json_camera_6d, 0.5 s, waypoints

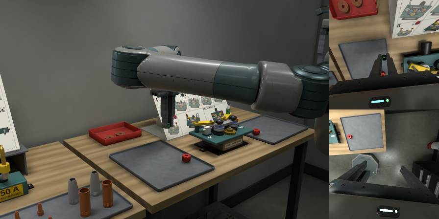R 696 -204 1330, -1 96 28, 89 -12 44, 128. L 11 56 1206, -1 96 29, 77 -18 62, 17. Base. Camera 499, 1 -96 -29
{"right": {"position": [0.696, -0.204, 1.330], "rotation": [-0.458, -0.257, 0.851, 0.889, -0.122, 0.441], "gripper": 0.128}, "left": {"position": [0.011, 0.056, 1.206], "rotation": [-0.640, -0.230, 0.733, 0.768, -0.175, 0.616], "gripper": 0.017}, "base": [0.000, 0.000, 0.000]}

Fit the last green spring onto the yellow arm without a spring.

{"right": {"position": [0.696, -0.204, 1.331], "rotation": [-0.458, -0.258, 0.851, 0.889, -0.122, 0.442], "gripper": 0.128}, "left": {"position": [0.120, -0.015, 1.210], "rotation": [-0.639, -0.223, 0.736, 0.769, -0.174, 0.615], "gripper": 0.000}, "base": [0.000, 0.000, 0.000]}
